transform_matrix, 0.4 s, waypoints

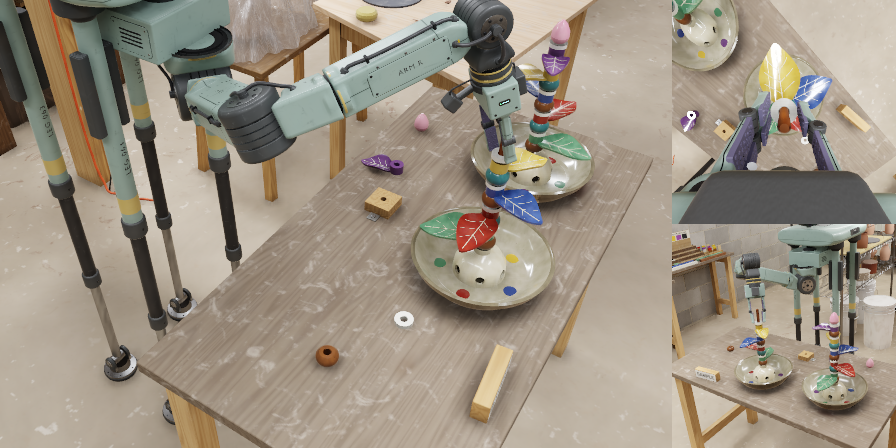R 795 118 310, 21 21 -95, 70 -71 0, 34. Base. Camera 1083 -851 998, -40 63 -67, 84 55 0
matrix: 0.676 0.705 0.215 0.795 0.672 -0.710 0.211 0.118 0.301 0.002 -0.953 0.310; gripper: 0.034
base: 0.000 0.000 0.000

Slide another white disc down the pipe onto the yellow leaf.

matrix: 0.675 0.705 0.215 0.795 0.673 -0.709 0.211 0.118 0.301 0.002 -0.954 0.306; gripper: 0.030
